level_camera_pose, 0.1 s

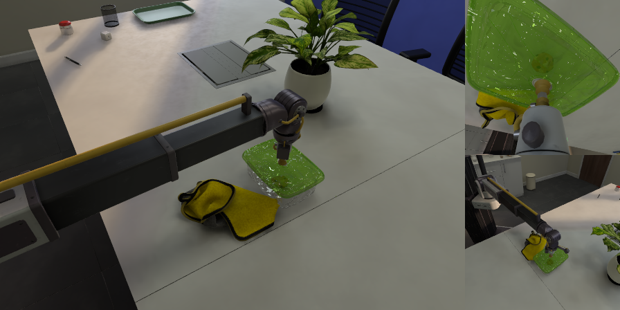R 139 650 697, 0 100 0, 98 0 -22, 0. Camera 726, 0 66 75, 100 0 0
R535662424500600500598500478000

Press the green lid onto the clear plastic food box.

R535663424500600500598500478040
